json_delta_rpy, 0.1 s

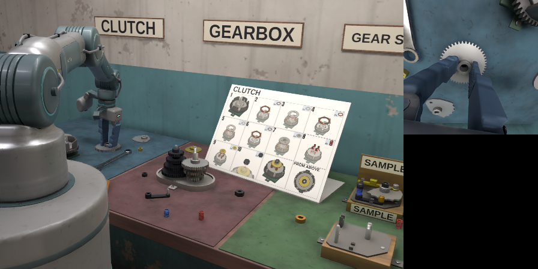R 554 574 21, -2 12 -99, -22 97 12, 26. Base. Camera -215 -680 497, 69 66 -29, 70 -71 2

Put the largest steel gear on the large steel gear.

{"arm": {"position": {"x": 0.0, "y": 0.0, "z": 8.6}, "grip": 0.00}}
